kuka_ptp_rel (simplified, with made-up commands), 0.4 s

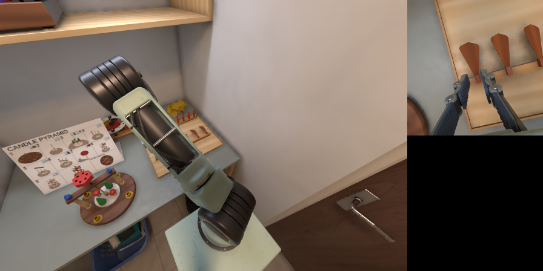R joints -23 47 -17 106 34 16 -18, 573 82 92, 26 0 -97, -1 -100 0, 26. Torso joints 434. Base. Camera -14 94 788, 57 -36 -74, -53 -85 0

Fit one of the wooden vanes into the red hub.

PTP_REL {A1 2.81, A2 2.95, A3 3.45, A4 -0.65, A5 0.87, A6 -3.43, A7 -1.56}
GRIP(22.3)
